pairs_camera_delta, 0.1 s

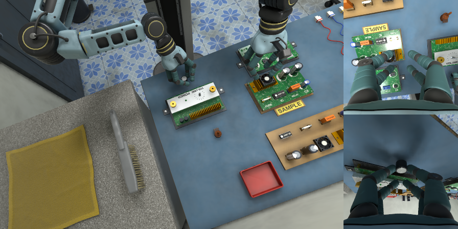R 53 -128 701, 48 59 64, 69 -71 13, 19, tips 19 -16 131, 19 19 131, -19 12 130, -19 -12 129. L 272 -134 577, 19 59 78, -98 21 8, 28, tips 19 22 131, 19 -22 131, -19 -22 131, -19 22 131. Base. Camera 660, -14 -33 -93

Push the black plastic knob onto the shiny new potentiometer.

R: position x=-3 y=-10 z=-38 rotation rx=+0.2 ry=-0.3 rz=+0.1 grip=-16 thumb thumb_x=+0 thumb_y=+10 thumb_z=-4 index index_x=+0 index_y=-16 index_z=-6 middle middle_x=+0 middle_y=-10 middle_z=-4 ring ring_x=+0 ring_y=+11 ring_z=-4 | L: position x=-7 y=+2 z=+0 rotation rx=-4.6 ry=-14.4 rz=-16.7 grip=+1 thumb thumb_x=+1 thumb_y=+0 thumb_z=+0 index index_x=+0 index_y=+0 index_z=+0 middle middle_x=+0 middle_y=+0 middle_z=+0 ring ring_x=+0 ring_y=+0 ring_z=+0 | base forward=+0 left=+0 turn_left=+0.0
